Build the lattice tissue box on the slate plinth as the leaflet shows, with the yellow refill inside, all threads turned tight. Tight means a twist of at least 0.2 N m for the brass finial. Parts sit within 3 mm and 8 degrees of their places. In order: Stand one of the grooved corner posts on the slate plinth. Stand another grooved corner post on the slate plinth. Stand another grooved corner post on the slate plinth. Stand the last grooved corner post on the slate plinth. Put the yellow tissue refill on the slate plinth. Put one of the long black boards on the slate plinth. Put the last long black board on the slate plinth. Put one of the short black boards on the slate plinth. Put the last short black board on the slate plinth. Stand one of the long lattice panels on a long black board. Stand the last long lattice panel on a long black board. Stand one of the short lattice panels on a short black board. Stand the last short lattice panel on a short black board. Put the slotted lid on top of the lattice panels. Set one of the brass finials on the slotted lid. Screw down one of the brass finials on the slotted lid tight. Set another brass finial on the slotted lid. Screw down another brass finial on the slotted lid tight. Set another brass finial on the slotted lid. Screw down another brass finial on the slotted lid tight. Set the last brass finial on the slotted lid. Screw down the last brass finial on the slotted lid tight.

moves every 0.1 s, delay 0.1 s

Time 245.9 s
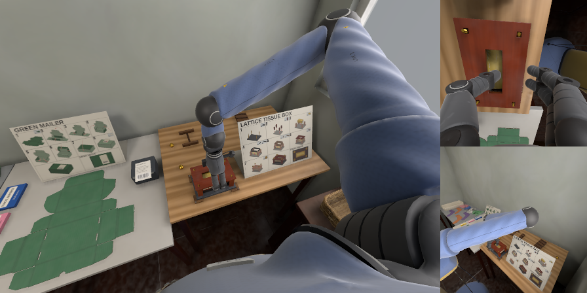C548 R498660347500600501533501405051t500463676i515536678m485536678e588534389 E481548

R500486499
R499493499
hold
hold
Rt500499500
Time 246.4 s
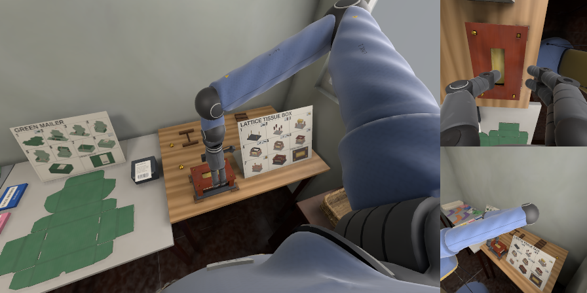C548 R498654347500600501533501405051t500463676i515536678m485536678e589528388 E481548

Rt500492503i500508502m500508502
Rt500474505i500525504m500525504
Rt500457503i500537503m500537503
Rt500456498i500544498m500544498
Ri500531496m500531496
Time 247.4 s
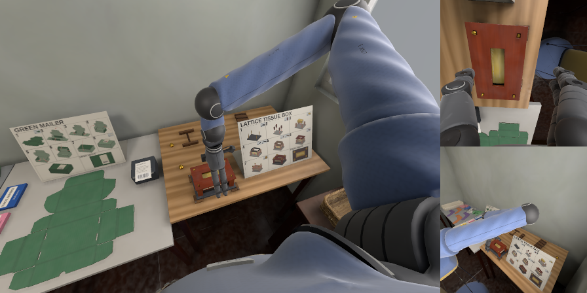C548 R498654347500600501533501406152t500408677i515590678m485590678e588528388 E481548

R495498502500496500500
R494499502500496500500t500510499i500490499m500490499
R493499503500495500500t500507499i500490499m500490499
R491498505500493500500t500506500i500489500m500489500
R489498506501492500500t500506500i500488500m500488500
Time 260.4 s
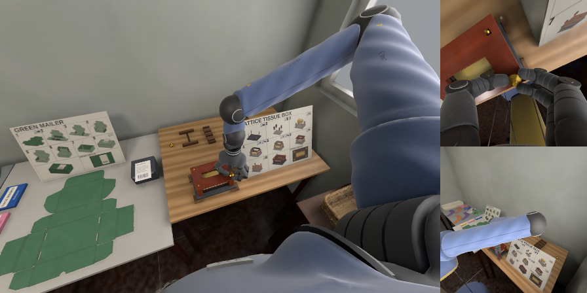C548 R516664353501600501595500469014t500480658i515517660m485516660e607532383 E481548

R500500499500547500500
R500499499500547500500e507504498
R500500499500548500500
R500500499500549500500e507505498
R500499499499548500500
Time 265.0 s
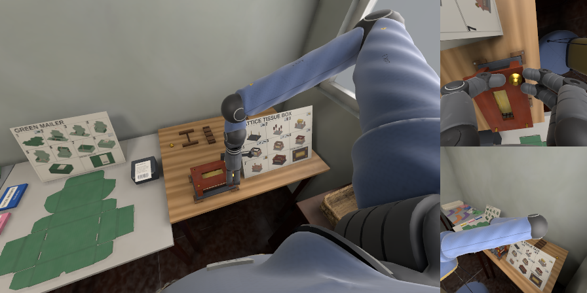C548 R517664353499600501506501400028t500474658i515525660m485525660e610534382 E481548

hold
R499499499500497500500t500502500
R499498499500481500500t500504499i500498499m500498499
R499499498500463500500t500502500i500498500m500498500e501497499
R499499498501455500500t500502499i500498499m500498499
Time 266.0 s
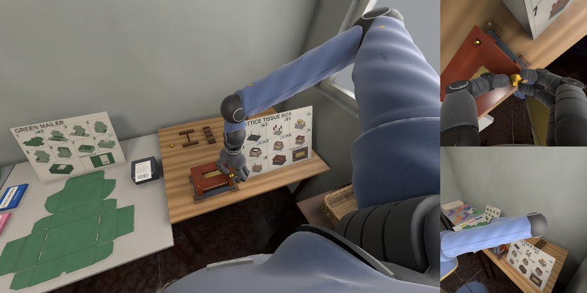C548 R516664353500600500591501460016t500481656i515519658m485519658e608533382 E481548

R500499497500454500500t500493503e503499498
R500499498500455500500t500498501
R500498498500455500500
R500498498500454500500e503498498
R500499498501454500500
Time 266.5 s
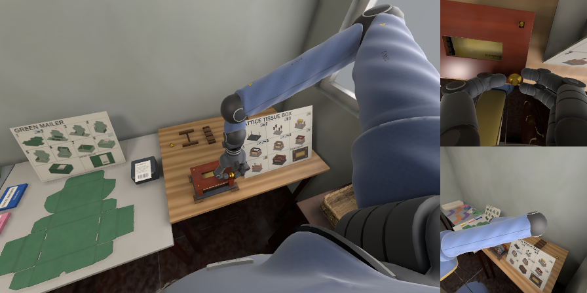C548 R516664352500600500589500545025t500475659i515522660m485522660e608531382 E481548

R500499498501454500500e504499499
R501499498500454500500
R501499499500454500500e504499497
R501499499500454500500
R500498499500464500500
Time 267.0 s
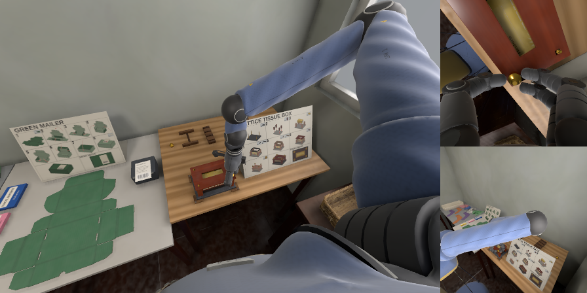C548 R517663352500600500521500598024t500475659i515523660m485522660e608529382 E481548

R499498499500482500500
hold
hold
R500500498t500505500i500497500m500497500
Rt500506500i500495500m500495500
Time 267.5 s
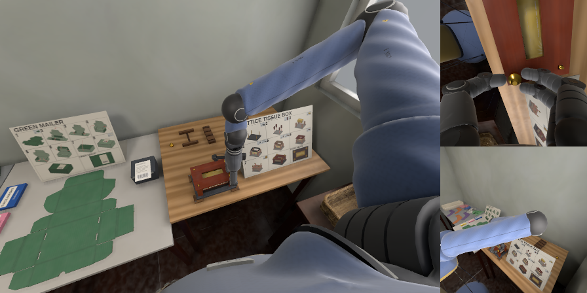C548 R517663352499600500496500600024t500476659i515522660m485522660e608529382 E481548

R499500498t500506500
R499500498t500500499i500499500m500495500
Rt500498499i500501500m500499500
R499499499500503499500t500501498i500498499m500499499
R499499498500520499500t500504498i500496498m500497498e500500500
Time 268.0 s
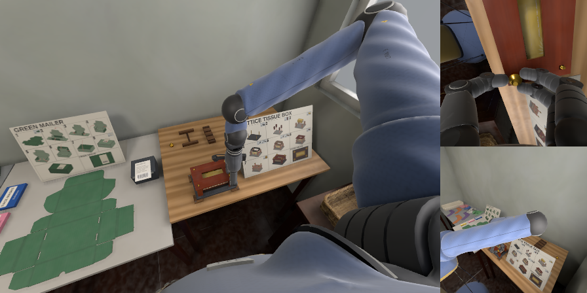C548 R517664352500600500497500600017t500479658i515520660m485517660e608529382 E481548

R498499498501537500500t500503499m500498499
R498499498501544500500t500503499i500497499m500497499e503503500
R498499499500546500500t500503499i500497499
R498499499500546500500i500496498m500496498e504504499
R499498499500546500500t500504498
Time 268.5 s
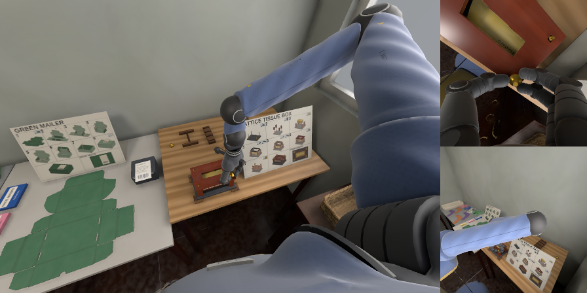C548 R516665352500600500565500576014t500481658i515518660m485517660e607531382 E481548

R499498499500546500500i500496498m500496498e504503498
R499499499500546500500t500506498i500495498m500495498
R499498500501546500500e504503499
R499498500501546500500
R499499500500546500500i500495498e504503498
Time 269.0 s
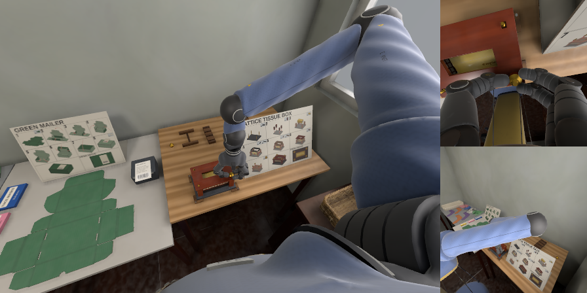C548 R516664352500600500600500497013t500481658i515518660m485516660e607532382 E481548

R500499500500546500500
R500499500500546500500
R500499499500546500500e504502499
R500499499500546499500
R500499499500546499500
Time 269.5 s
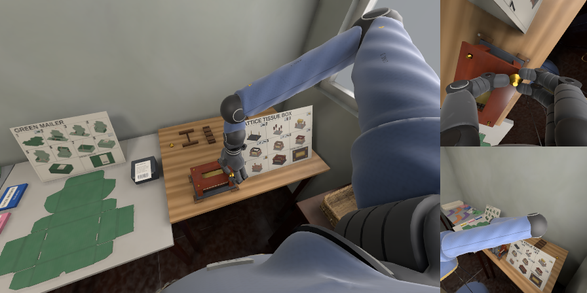C548 R516665353500600500561500421013t500481658i515518660m485516660e608533382 E481548

R501499499500546500500e508504497
R501499499501546500500
R501498499500546500500
R500499498500546500500e507503498
R501499498500545500500
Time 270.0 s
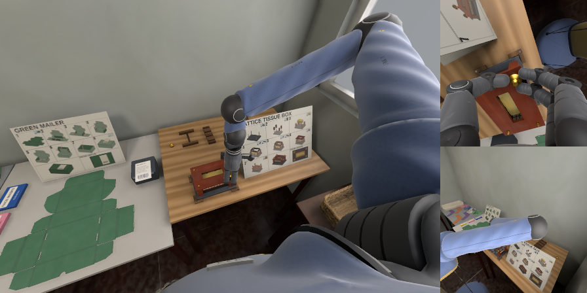C548 R517665353500600500468500405013t500481658i515518660m485516660e610535382 E481548

R500499498500546500500
R500499498500546500500e505503498
R500499498500546500500
R500499497500546500500
R500499497500546500500e505503498
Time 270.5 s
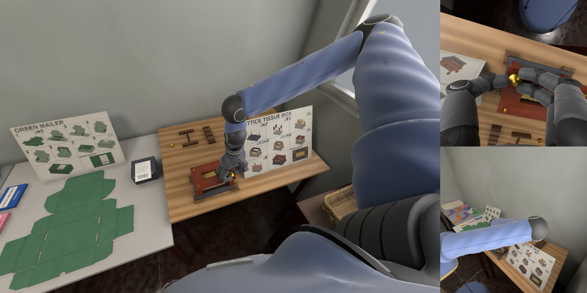C548 R517665353500600500410500457013t500481658i515518660m485516660e611536382 E481548

R500499497500545500500
R499499497500546500500
R499499497500546500500e504504498
R499499497500546500500
R499499497500546500500e502501499
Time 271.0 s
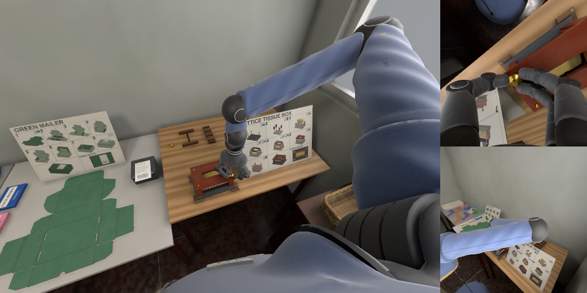C548 R517664352500600500410500543013t500481658i515518660m485516660e611536381 E481548

R499499497500546500500
R499499498500535500500
R499499498500516500500
hold
hold
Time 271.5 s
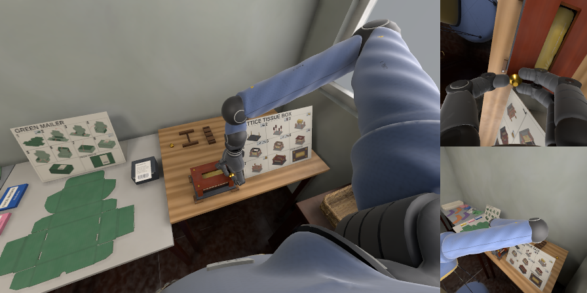C548 R517665352500600500449500586013t500481658i515518660m485516660e611539382 E481548

Rt500504498i500496499m500497499
R499498499t500501499i500499499m500499499
Rt500499500i500501500m500501500
Rt500498500i500502500m500502500
Rt500497500i500503500m500503500
Rt500497500i500503500m500504500
Rt500497500i500503500
Rt500499500i500501500m500503500
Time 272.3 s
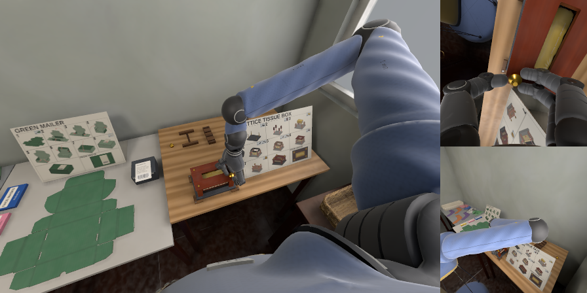C548 R517665352500600500448500586021t500478658i515521660m485520660e612538382 E481548

Rt500499500
hold
R500498498500497500500
R500498499500481500500
R500498500501463500500t500500501e502497498
R499498500501455500500
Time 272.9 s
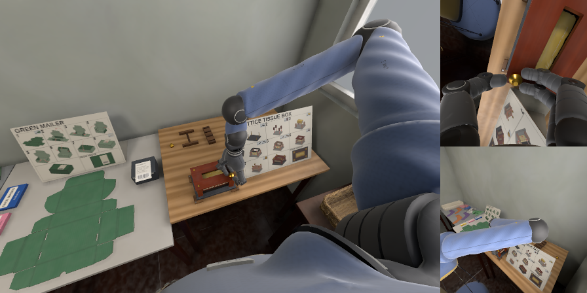C548 R517665352500600500438500578023t500476658i515522660m485522660e612539381 E481548

R499497500500454499500
R500498500500454499500e503498499
R499499500500454500500
R499499499500454500500
R499499499500455500500e503500498
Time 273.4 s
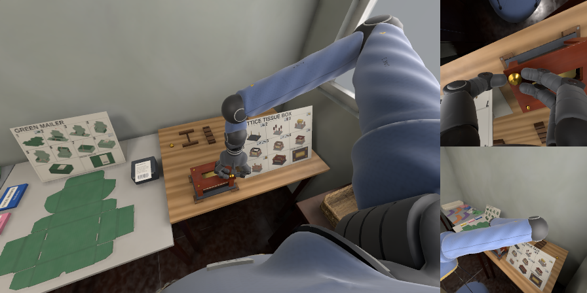C548 R517664353500600500400500501023t500476659i515522660m485522660e611536382 E481548

R499499500500455500500
R499498500500454500500e502498498
R498498499500454500500
R498499499500454500500e500497500
R498499499501454500500
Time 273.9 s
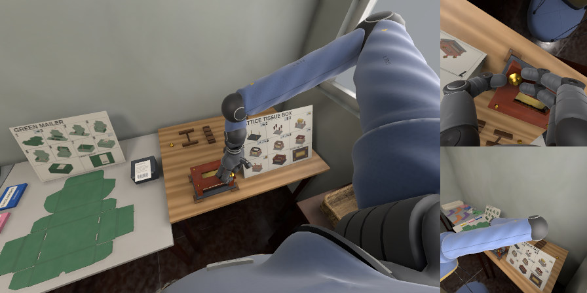C548 R517663353500600500436500423023t500476659i515522660m485522660e611535382 E481548

R498498499501454500500
R498499498500454500500e502500499
R498498499500454500500
R498499499500455500500e501497499
R499499498500455500500
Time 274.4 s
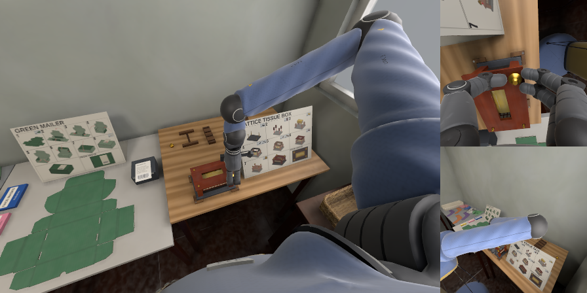C548 R516664353500600500519500402023t500476659i515522660m485522660e609534382 E481548

R499498497500454500500
R499499497500454500500e502500499
R499499497500454500500
R499499498500454500500e502499499
R499499498500454500500
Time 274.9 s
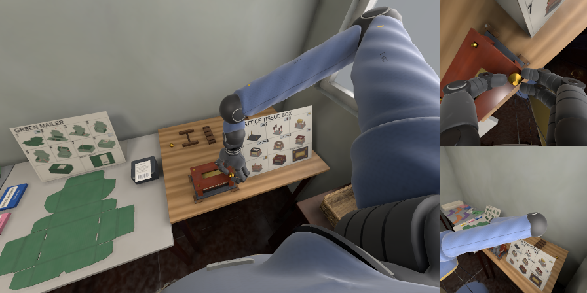C548 R516664352500600500588500453023t500476659i515522660m485522660e608532382 E481548

R499498497501454500500e503499499
R500498497500454500500
R500499498500454500500e504498498
R500499498500455500500
R500499498500455500500
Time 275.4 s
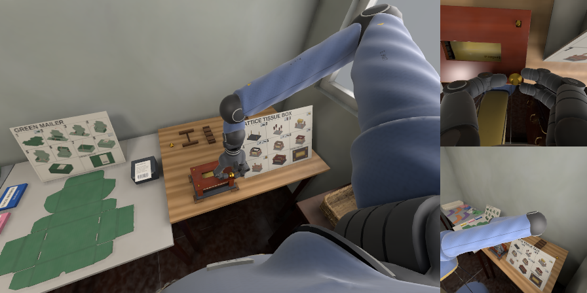C548 R516664352500600500592500539023t500476659i515522660m485522660e607531382 E481548

R500499498500454500500e505499499
R501499498500454500500
R500498498500454500500e505498498
R501499498500454500500
R501498499500465500500
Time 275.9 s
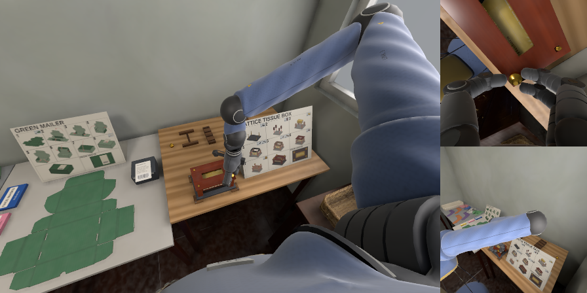C548 R517664352500600500528500596023t500476659i515522660m485522660e607530382 E481548

R500499499500484500500
R499499499
hold
hold
Rt500505500i500495500m500495500
R499500499e503499499
